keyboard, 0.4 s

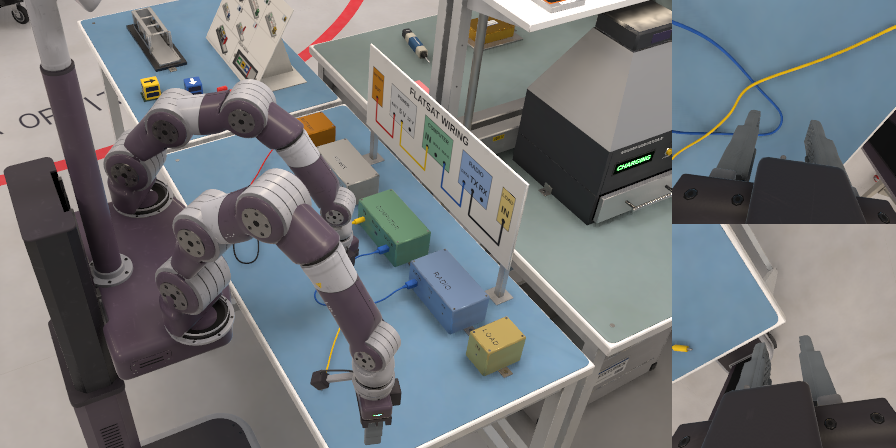R 76 1168 768, 1 100 -1, 14 -1 -99, 32. L 12 1250 1196, -3 100 0, -74 -2 -67, 48. Base. Camera 1349, 1 67 74, 100 -1 0

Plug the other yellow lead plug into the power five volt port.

L> a10 f2 s114 k1 e29 z7
